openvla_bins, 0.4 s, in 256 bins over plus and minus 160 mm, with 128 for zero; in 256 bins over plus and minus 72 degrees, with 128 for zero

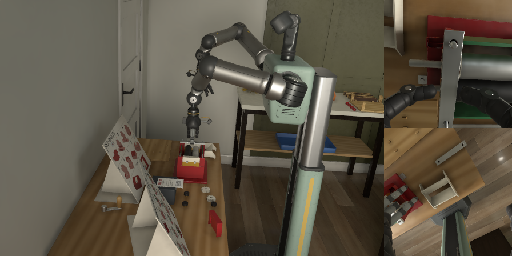R 44 -170 2172, -6 93 35, 52 -27 81, 126, tips 0 -82 142, 23 104 128, 0 80 144, -23 102 130. L 1 75 2036, -4 95 30, -3 30 -95, 26, tips 0 23 129, 23 -92 138, 0 -21 131, -23 -90 138. Base. Camera 909, 6 -93 -35

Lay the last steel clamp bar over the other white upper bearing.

128 128 128 128 128 128 255 128 128 128 128 128 128 128 128 128 128 128 128 128 123 126 128 128 128 55 128 128 128 128 125 125 128 128 128 128 123 125 128 128 128
